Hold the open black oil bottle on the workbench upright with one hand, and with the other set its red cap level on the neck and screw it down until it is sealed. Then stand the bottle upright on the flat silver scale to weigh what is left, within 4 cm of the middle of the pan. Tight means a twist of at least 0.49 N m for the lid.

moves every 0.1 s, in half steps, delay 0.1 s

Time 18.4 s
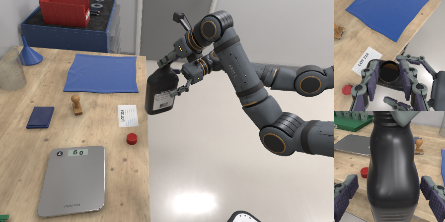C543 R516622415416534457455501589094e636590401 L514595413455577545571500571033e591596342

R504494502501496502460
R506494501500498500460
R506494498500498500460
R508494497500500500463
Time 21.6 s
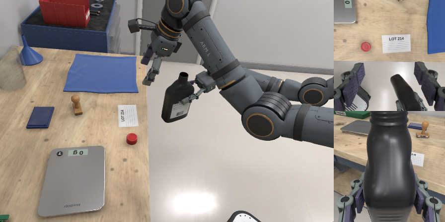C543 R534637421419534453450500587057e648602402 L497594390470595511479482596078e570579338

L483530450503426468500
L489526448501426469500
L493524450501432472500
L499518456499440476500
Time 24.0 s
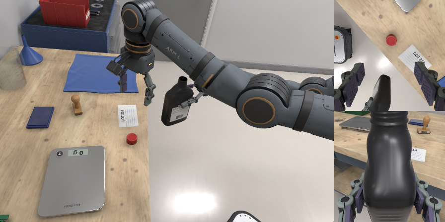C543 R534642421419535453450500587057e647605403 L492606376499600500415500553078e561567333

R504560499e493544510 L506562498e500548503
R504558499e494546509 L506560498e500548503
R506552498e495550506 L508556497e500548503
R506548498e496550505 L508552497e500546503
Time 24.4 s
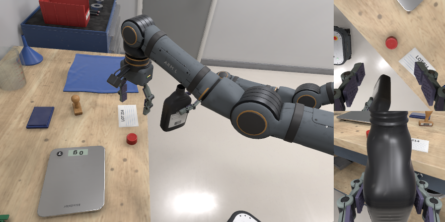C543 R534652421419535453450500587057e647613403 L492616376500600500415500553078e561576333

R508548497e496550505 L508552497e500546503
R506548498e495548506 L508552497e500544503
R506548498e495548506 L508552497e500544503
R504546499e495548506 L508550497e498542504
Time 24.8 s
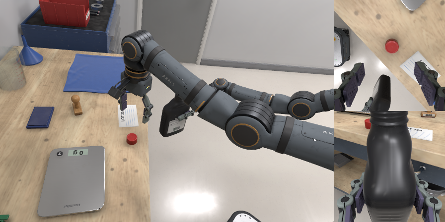C543 R534660420419535453450500587057e647619403 L492624376499600500415499553078e561583333

R504544499e496550505 L508548497e498542504
R506546498e496550505 L508550497e498544504
R506544498e496550505 L506548498e498542504
R506540498e498552504 L506542498e498540504
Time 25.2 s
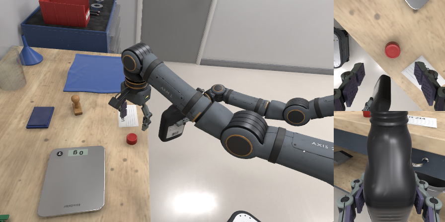C543 R534669421419535453450500587057e647628403 L492633376500600500415500553078e561592333

R504526499e500546503 L506530498e498530504
hold
hold
L508498497
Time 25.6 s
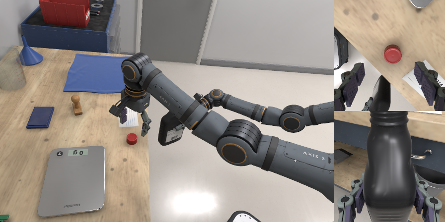C543 R534675421419535453450500587057e647636403 L492639376500600500415500553078e561599333

R506494498
hold
hold
L506510498500500500497
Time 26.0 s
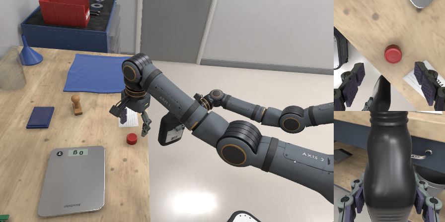C543 R534675420419535453450500587057e647637403 L492639376499600500415499553078e561599333

L504522499
L504544499
L504558502
L504566502
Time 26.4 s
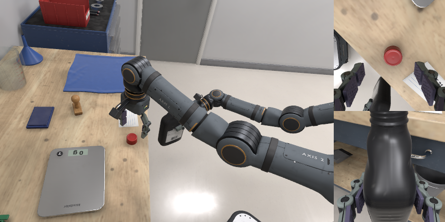C543 R534675420419535453450500587057e647637403 L492642376500600500415500553078e561600333

L502562503502500499500
L503548500
L504532499
L506518498
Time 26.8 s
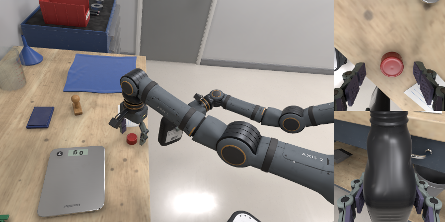C543 R534675421419535453450500587057e647637403 L491653377501600500416501554075e561599333

hold
hold
hold
hold
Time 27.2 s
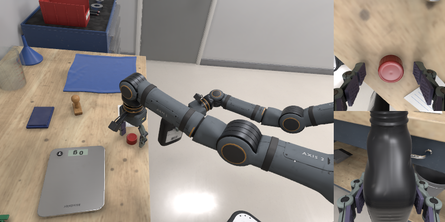C543 R534675420419535453450500587057e647637403 L491655377501600500416500553075e561599333

L509496496500500500460
L509496496500500500460
L509496496500500500460
hold
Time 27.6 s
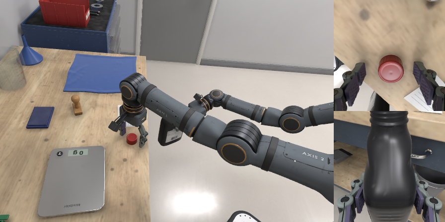C543 R534675420419535453450500587057e647637403 L491655377501600500416501554071e561599333

L508494494500500503465
hold
L509496496
L508498497500500500500
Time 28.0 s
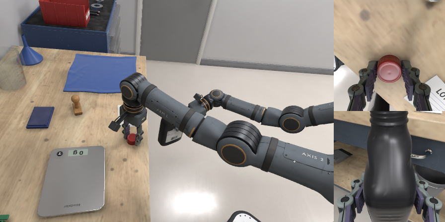C543 R534675421419535453450500587057e647637403 L491655377500600500416500554038e561601333

L506486498502500503500
L504466499506500508500
L513442508510492513504
L527424522513480518500
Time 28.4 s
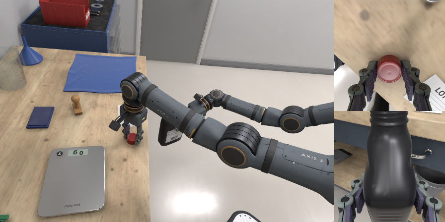C543 R534675421419535453450500587057e647637403 L491654377499600501416498553038e561602333

L550426543514462515500
L573442563510442507500
L586460578509428498500
L594474584508422491500
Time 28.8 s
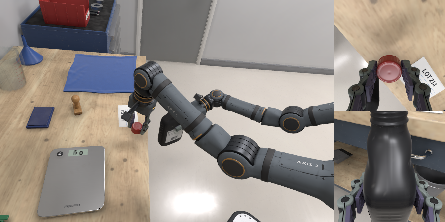C543 R534675420419535453450500587057e647637403 L498643384489599507407487534038e567613335

L601478587507422490500
L608480589506424488500
L612480591502432486500
L612480591498446487500
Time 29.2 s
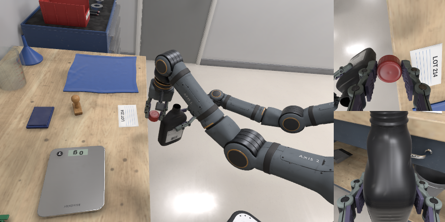C543 R534675421419535453450500587057e647637403 L511640396491599507400491496038e573614342

L603484583495462486500
L590486570493478490500
L573490553494488492500
L553492537494496495500
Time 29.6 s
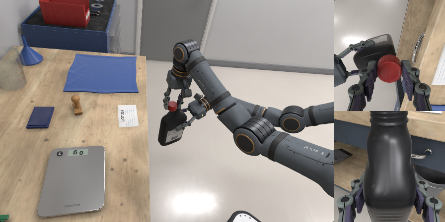C543 R534675421419535453450500587057e647637403 L527638410497600503404498471038e580609351

L537494522
hold
L511496502
hold
